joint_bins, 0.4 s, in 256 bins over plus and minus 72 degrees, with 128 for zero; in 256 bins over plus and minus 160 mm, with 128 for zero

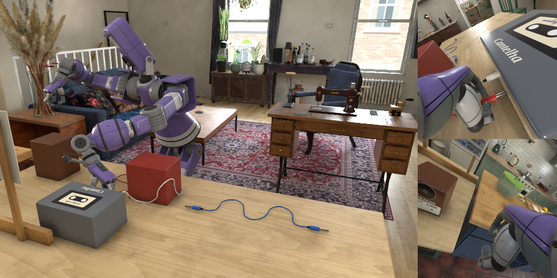R joints 145 95 -87 130 -94 83 -145, 400 -351 243, 0 0 -100, 100 0 0, 13, tips 17 27 106, 17 67 108, 7 43 74, -10 40 66. L joints 114 28 -100 59 62 -100 143, 631 308 29, 17 5 -98, 29 -96 0, 0, tips 17 -35 105, 19 -57 107, 6 -44 63, -10 -43 56. Torso joints 392. Base. Camera 1247 1243 646, -76 -56 -34, -59 81 0

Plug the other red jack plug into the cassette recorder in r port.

128 128 128 128 128 128 128 37 128 128 128 128 128 128 128 128 128 128 128 128 128 128 128 127 128 128 128 0 129 128 128 128 128 128 128 127 128 128 128 128 128 128 128 128
